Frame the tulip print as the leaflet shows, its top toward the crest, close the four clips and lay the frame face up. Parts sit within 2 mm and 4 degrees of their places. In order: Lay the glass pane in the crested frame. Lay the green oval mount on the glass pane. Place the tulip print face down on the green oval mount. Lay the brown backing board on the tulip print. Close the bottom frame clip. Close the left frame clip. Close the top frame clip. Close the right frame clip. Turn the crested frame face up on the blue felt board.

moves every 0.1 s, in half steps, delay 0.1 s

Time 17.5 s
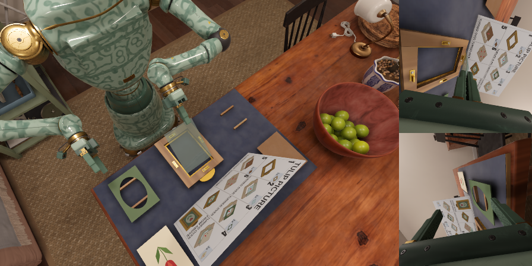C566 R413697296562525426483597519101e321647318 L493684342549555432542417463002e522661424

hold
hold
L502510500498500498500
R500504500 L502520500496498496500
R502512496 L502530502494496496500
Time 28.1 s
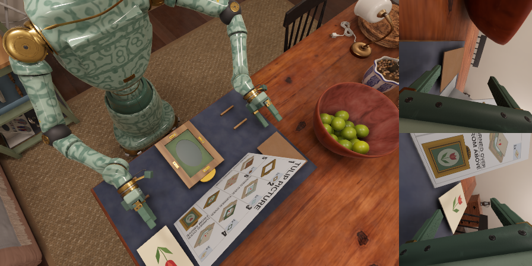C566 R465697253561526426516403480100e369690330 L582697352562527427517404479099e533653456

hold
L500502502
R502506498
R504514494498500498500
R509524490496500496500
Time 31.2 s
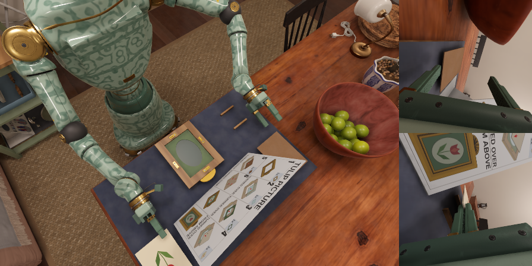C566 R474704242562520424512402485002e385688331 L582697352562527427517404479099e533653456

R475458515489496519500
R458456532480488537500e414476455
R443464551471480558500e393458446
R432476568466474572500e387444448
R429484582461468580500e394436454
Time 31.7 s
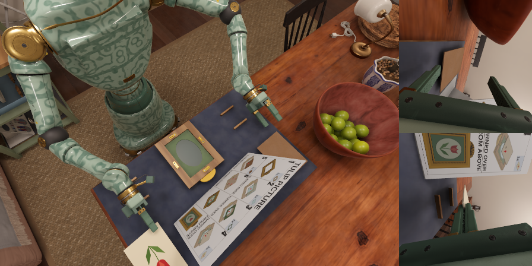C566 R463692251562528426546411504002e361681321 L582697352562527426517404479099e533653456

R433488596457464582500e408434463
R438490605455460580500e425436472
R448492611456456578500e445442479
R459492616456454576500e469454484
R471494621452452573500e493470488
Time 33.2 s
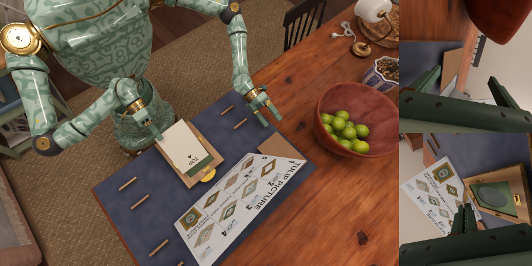C566 R470684325557554438480582553002e384665313 L582697352562527427517404479099e533653456

R516500505
hold
hold
hold
R500510498498500498500
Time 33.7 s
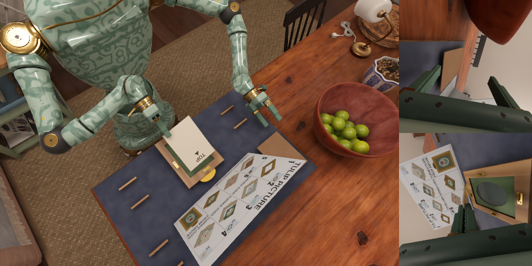C566 R475683327557554439471584546002e389663314 L582697352562527427517404479099e533653456

R500520496496502498500 L502502500498500498500
R498532494496504496500 L504508496496500498500
R498540494496504496500 L510516493494500498500
R498540494496502498500 L517524487492500496500
R500534496 L521530483490500493500
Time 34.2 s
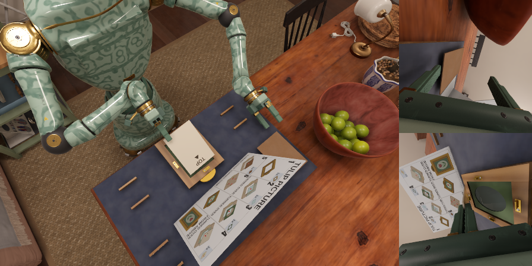C566 R475691325557550435474586544002e388666315 L584700350563522426515403483099e531657453

R500528496498500498500 L519526481492500496500
R498520496e500496496 L517518481496500498500
R498512494e500490494 L517508481498500498500
R500506494500500502500 L517504481
R502504498496500506500 L519504479
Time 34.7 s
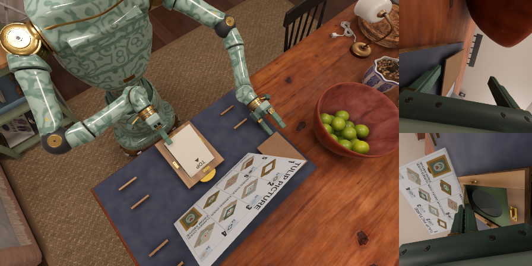C566 R475695324557550435474586543002e387666315 L589703345563518425512402487099e528663445

R504504500494502508500 L517504481
R506504500494502508500 L515504485
R506504502494500508500 L513504489
R504506500
R502506498500500502524 L504504496498500500460
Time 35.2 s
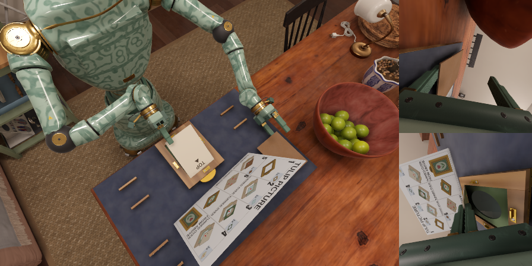C566 R476695325554549432469587538002e391667317 L592703342563518425513402487099e526663440

L502504498498500500460
L502502500500500500460
L500502500500500498460
L502502500500500500460
L502502500500500500481
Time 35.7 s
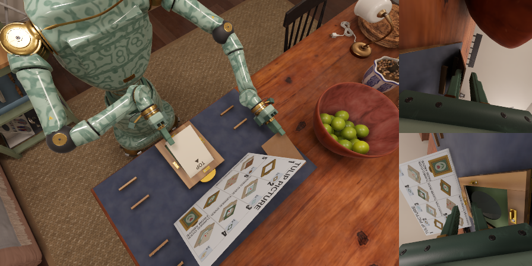C566 R476696324554550432469587539026e391667316 L592704341563517425512402487005e526664440

hold
L500502500
R498504502
R498514504504500502500
R494526506510498507500 L502500500
R491542510515496513500 L502498500
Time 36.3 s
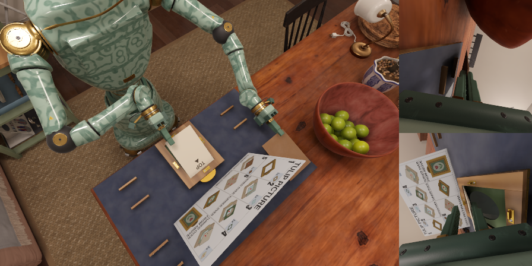C566 R476698325553553434467585542026e390668317 L592704341563518425512402487002e526664440

R489552513521496517500e496494496 L500494500
R487552515525498519500e498492496 L500488502
R483542517525500521500e500492496 L500478506
R483526519521500517500 L491464516500500500500
R483510519513500511500 L480452531502500502500
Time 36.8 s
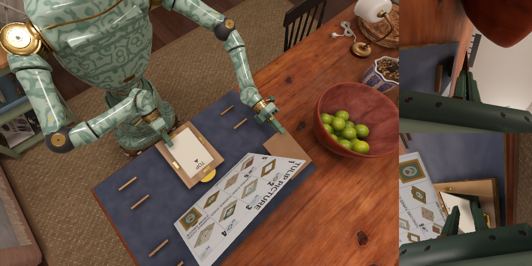C566 R472709329544572447454569556026e389667316 L592699342563518425512402487002e528662442

R481494513506498504500 L467448554504500504500
R482482501500494500486 L452452575506500504500e527432598
R482468471494476496500 L439456587508500506500
R479460445492456492476 L431460586510502509500
R470458430493440488500e360440454 L422464574508502508500
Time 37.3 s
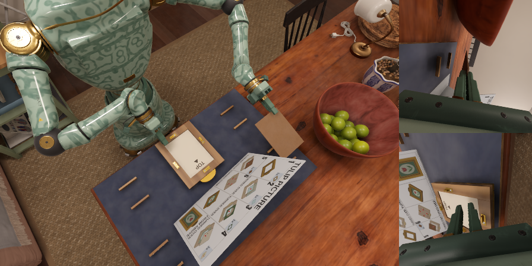C566 R468704327550574454446567551000e384665313 L580686360563525426517403482002e534648463

R464462432493430486500e341440471 L414470561508500508500
R463470444493436486500 L403476543508500506500
R466478460495452486500 L392484524508500506500
R479490477498472492500 L388494500508500508500
R491498489500490496500 L383502475509502511500
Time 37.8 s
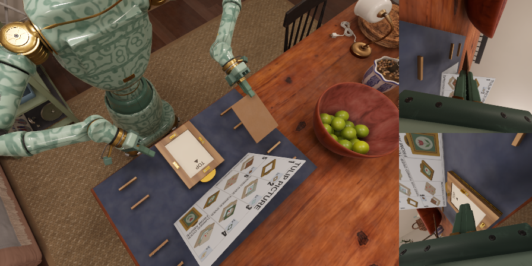C566 R458696312574565484437576514000e348650307 L551679372560537429525407473002e533641479

R498502498 L384508457511502513500e516506421
L389512446511500515500e516508399
L391512438509502513500e506516386
L394512434507502510500e495520378
L394512434506500508500e485522375
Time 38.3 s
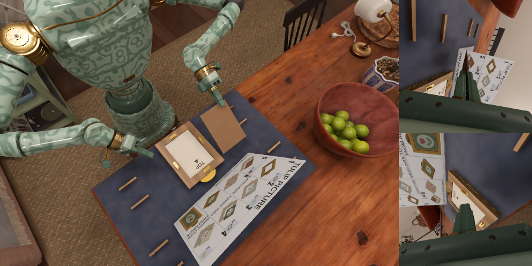C566 R458696312575564484437577514000e348650307 L521682358554550433535414464002e534646452

L396510434504500508500e473522376
L399506436502502506500e464522386
L405504443e456520395
L426502456498502502500e460514422
L450500471e471506450
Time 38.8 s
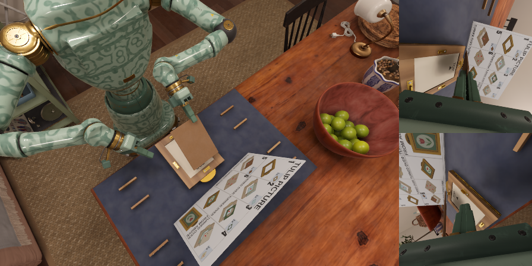C566 R458696312575564484437577514000e348650307 L496684342552554434538416462002e524653423

L473500486
hold
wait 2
L500502500
hold
L502510500498498498500
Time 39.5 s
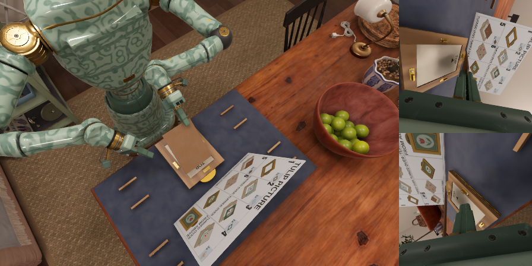C566 R458696312575564484437577514000e348650307 L492683341551554433539416462002e522654420

L502522500496498498500
L504534498494496496500
L506540498494496496500
L504540498496498498500
L504530500
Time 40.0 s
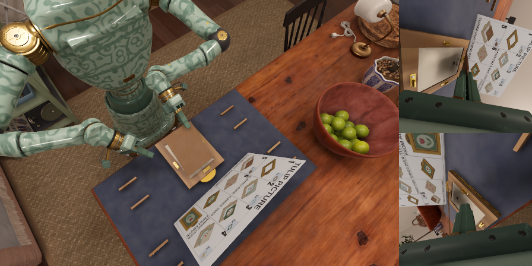C566 R458696312575564484437577514000e348650307 L493690340554550433537414465002e521658420

L506520500
L508512500500498498500
L506506498502498496500
L502504498504500496500
L500504496504500494500
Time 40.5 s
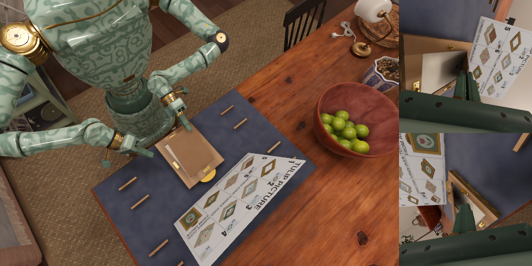C566 R458696312575564484437577514000e347650307 L494694340555549433536413465002e520659421

L500506496504498494500
L500504496e499490488
L502502498502500498524
hold
hold
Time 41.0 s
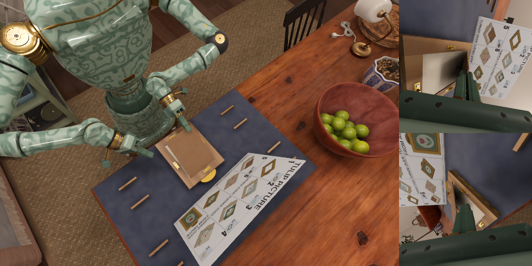C566 R458696312575564484437577514000e348650307 L494694339557549434533413463010e519659419

hold
L498502500
L496512502504500504500
L496524506508500508500
L493540510511500513500
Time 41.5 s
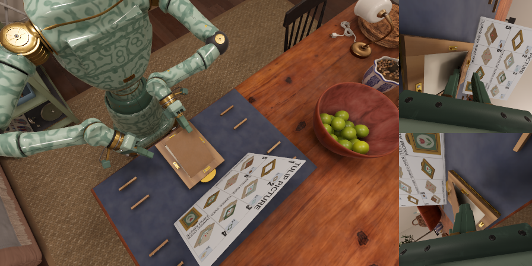C566 R458696312575564484437577514000e348650307 L494697339556553436535415460026e519659419

L489554513517502517500
L485556517523502519500
L483546519525500521500
L481530519521500519500e504486498
L483514519515500513497
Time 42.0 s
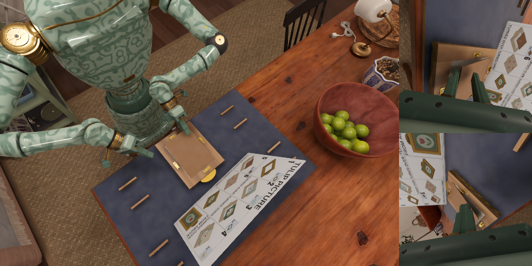C566 R458696312575564484437577514000e348650307 L490708343546571447547430447026e519661420

L487496519508502506500
L493484516500506500484
L506470506492526494500
L518458499486550491495
L522456497486556491500
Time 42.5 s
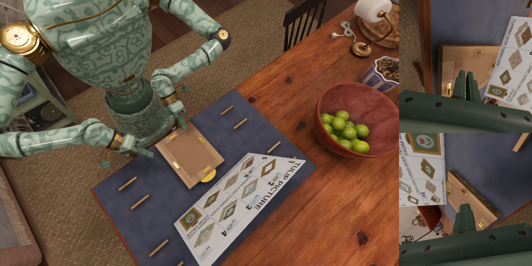C566 R458696312575564484437577514000e348650307 L490702346534571439536430438000e525655427

L520464499488548493500
L512480501492532496500
L504494500
R500502500
hold
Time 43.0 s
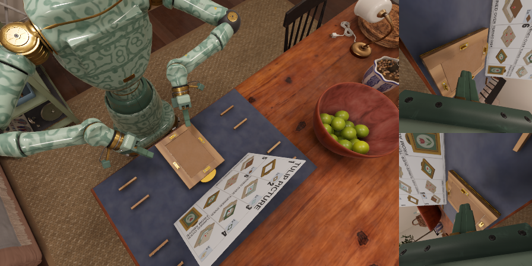C566 R458696312575564484437577514000e347650307 L493697346521566428517425436000e530650437

R502502500
R514508495
R531514488500500502500
R553524477500500504500
R572532466500500504500
R582538463500500504500 L480512495502506502500
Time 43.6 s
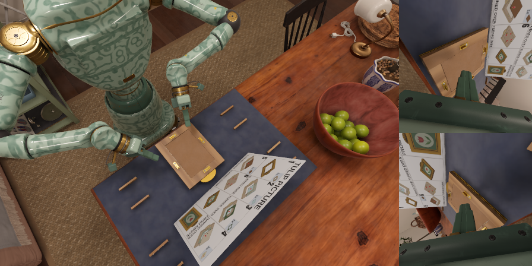C566 R467699308574566484436576514000e359652306 L493697346521566428518425436000e530650437

R584538463500500504500 L455522487502514502500
R576536466500500504500 L429532482502520500500
R564534472 L415538479502526500500e479512451
R541532482498500502500 L423540482502524502500
R519530491 L443538485502518502500
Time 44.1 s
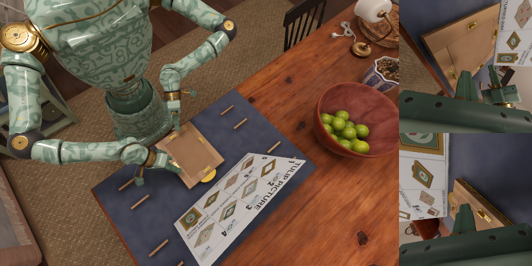C566 R487709299572568485434573514000e379654308 L477704342508568427507427432000e525655427

R504526498 L471532488
R498520502 L497524488500504500500
R498512500 L513516485
L519508483
L525506483
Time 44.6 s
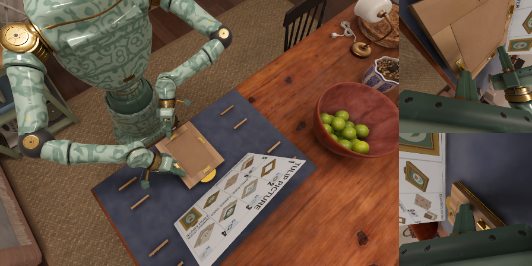C566 R488712298572567484434574514000e380656308 L472710338503568427503427432000e523657425

L529504490
L528504498
L524504501
L514494501
R498512500 L512484497
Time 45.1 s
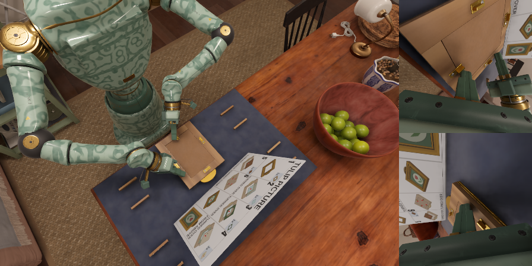C566 R488712298572567484434574514000e380656308 L478710336503568427503427432000e525655426

L530484500
L560490505
L586496511
L595502515
L595504515e523458547
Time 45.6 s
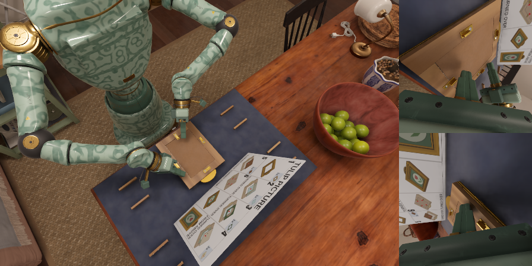C566 R488712298572567484434574514000e380656308 L493707338503568427503427432000e531649436

L589506515
L562514507
L526524501
L498522494
L485512485
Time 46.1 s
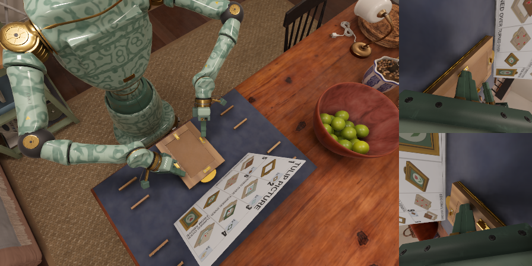C566 R488712298572567484434574514000e380656308 L509710340503568427504427432000e532646441

L479506481
L475506479
L481504477
L489504475
L497502480
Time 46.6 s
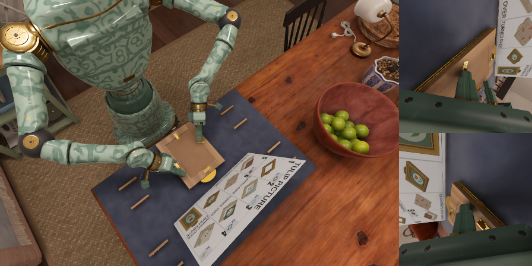C566 R488712298572567484434574514000e380656308 L504710335503568427504427432000e530648434

L499500484
L506490492
L512480493
L537486486
L566500474502500500500
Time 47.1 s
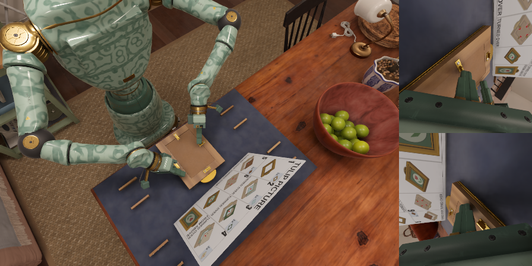C566 R488712298572567484434574514000e380656308 L504708332503568427503427432000e530646433

L561516475
L533524484500500500500
L512526495
L504524500
L500516500
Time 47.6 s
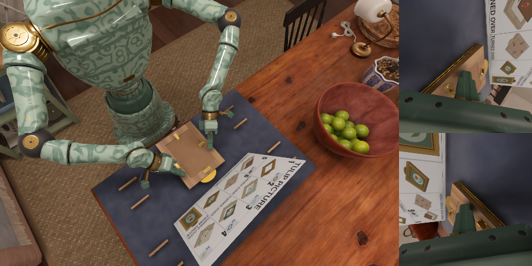C566 R488712298572567484434574514000e380656308 L516711327503569427504427431000e529644430

L500514500
hold
hold
R502496500
R508480500502502502500
R530470502
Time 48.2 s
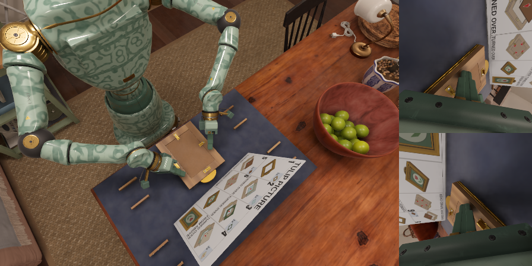C566 R488712298572568484434573514000e380656308 L516711327503568427503427432000e529645430

R556478505
R580492506
R594502509
R596506511
R588508511
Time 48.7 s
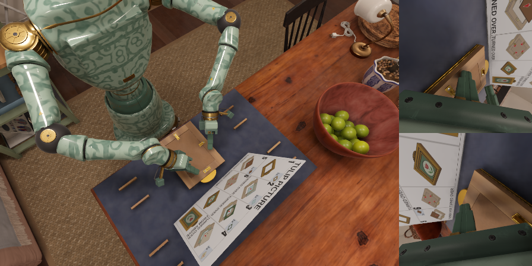C566 R504707299571568484433573515000e396653313 L516711327503568427503427432000e529645430

R558516507498502500500
R524524505
R499520510
R491512518
R487508521
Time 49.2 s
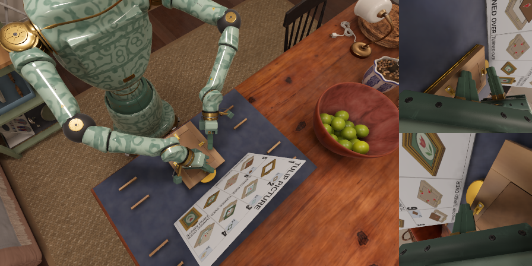C566 R517710302571568483433573515000e409655321 L516711327503568427504427432000e529645430

R485508523
R479506517e477492481
R477506509
R480504499
R484502497
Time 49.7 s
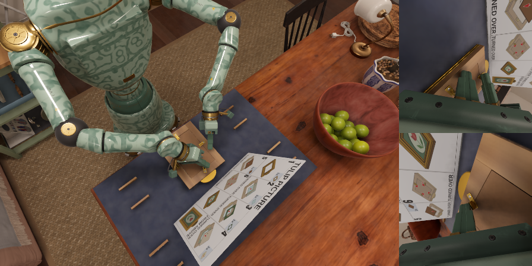C566 R512711307571568483434573515000e404656318 L516711327503568427504427432000e529645430

R492492500
R488482499
R460484494
R431494488
R411502483
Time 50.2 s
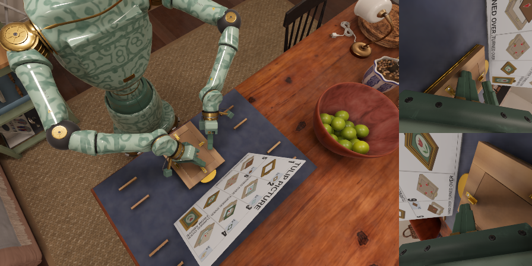C566 R506707307571568483433573515000e397654314 L516711327503568427504427432000e529645430

R407504481
R413508483
R427510486
R458518494
R488526501
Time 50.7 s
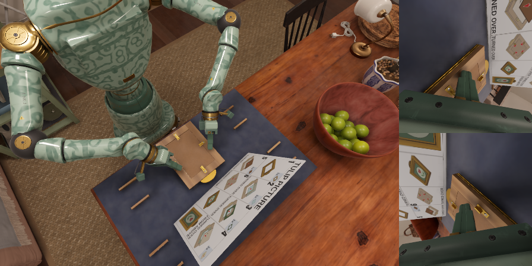C566 R482708303571568483434573515000e373655307 L516711327503568427503427432000e529645430

R510520509
R521510513
R521506519
R517506523
R509506525
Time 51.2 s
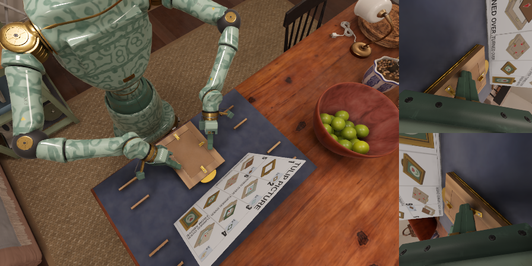C566 R484711306571568483433573515000e377657308 L516711327503568427503427432000e529645430

R503506526
R499504516
R497504510 L498514502
R495504514 L496514506
R491504520502498500500 L491514510
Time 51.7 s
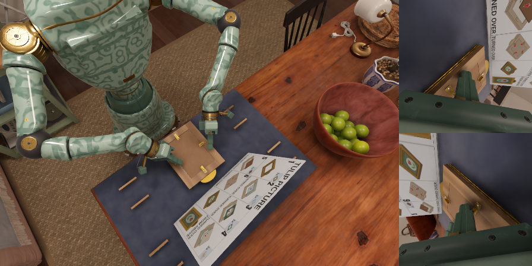C566 R485711310571568482434573515000e377659309 L516711327503568427503427432000e530645431

R481504525 L483514519
R474506533 L476514527
R472506532502498500500 L474512531502498500500
R470506534 L472512534
R470504534500498500500 L470512536
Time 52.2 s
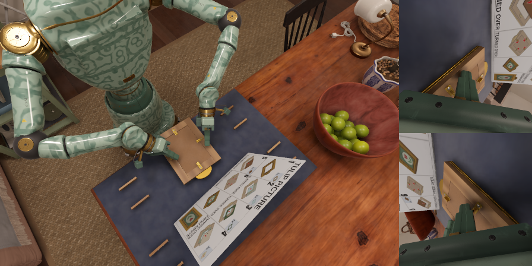C566 R479711317572568484434573515000e371661309 L511711332504568426504426433000e531648436

R474504531 L472512532
R479506525e488492495 L472512532
R485506517e494488496 L474512531
Re496492496 L479512525504500502500
L483512517
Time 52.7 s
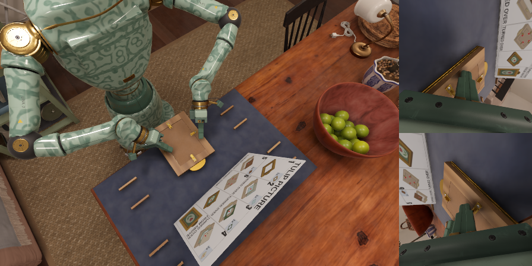C566 R474711323572568484434574514000e368661309 L505711340505568426504426433000e532651442

L489512511502500500500
R500500500500498500500 L494512506502500500500
hold
hold
R502496498
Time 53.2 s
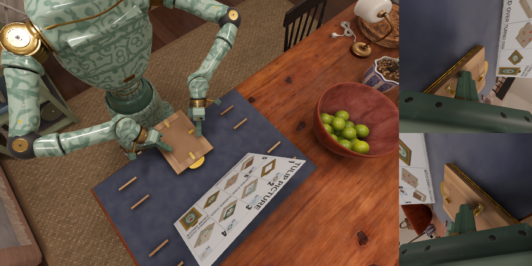C566 R474711323572568485433573513000e368661309 L504711341505568426505426433000e532651442

R502486496
R494472492
R484462491
R466466506497504490500
R450480527495508480500
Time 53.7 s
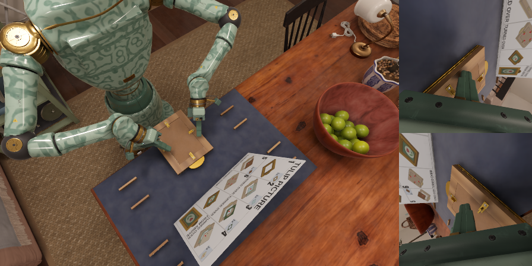C566 R472705322572568485433573513000e366657307 L504711341505568426505426433000e532651442

R437496553492512469500
R432506572488516459500
R427508580488518455500
R428506578488518457500e430574570
R442504563490514463500e449552559
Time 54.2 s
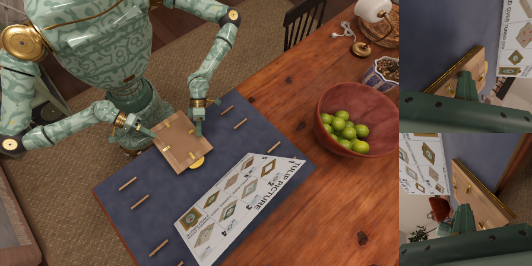C566 R456703337585543471458590512000e347674318 L504711341505568427505426432000e532651442

R459504544493510474500e465534544
R479506525497506486500
hold
hold
hold
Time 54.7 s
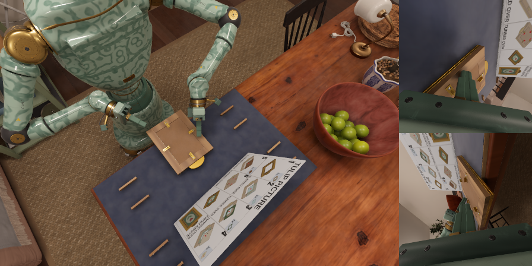C566 R447704347589524462477597509000e339682328 L504711341505568427504426433000e532651442

hold
hold
R497512510498504496510 L496500504
R497522522496508492524 L498484504
R496534532495514488500 L504460506e512456507
R496544536493518484526 L511444515500500500500e515446521
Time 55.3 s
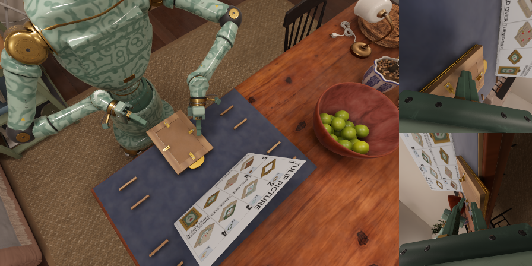C566 R446708351588519457483598508024e340688334 L504707342505568427505427432000e533647443

R502548528489520481500 L532444538496500500500e517448555
R513546515489522481506 L553450561492502500500
R524534503491520483500 L570454580490502499500
R528522494495516490500 L575456588490502499500
R531512484496510496500 L577458590490504499500
